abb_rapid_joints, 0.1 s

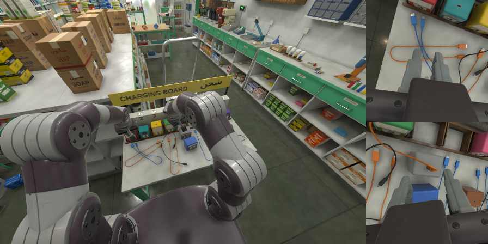R joints -14 10 41 83 -38 34 19, 522 -150 193, 36 -26 -90, 35 -85 39, 50. L joints -10 10 24 99 -14 29 30, 499 141 226, 33 6 -94, 17 -99 -1, 20. Torso joints 704. Base. Camera 18 -23 779, 64 -19 -74, -29 -96 0
T_ROB_R: MoveAbsJ [-14.5,10.2,40.7,83.1,-37.6,34.2,18.8], vmax, fine, tool0;
T_ROB_R: g_MoveTo 49.6;
T_ROB_L: MoveAbsJ [-9.7,10.2,24.0,98.6,-14.1,29.1,30.4], vmax, fine, tool0;
T_ROB_L: g_MoveTo 19.6;
Set_torso [704.5];
Set_base [0.0,0.0,0.0];

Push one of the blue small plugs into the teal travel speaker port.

T_ROB_R: MoveAbsJ [-21.3,13.5,44.4,81.2,-55.6,34.9,14.8], vmax, fine, tool0;
T_ROB_L: MoveAbsJ [-10.1,10.4,23.4,97.8,-14.0,29.2,30.2], vmax, fine, tool0;
Set_base [0.1,0.2,0.0];
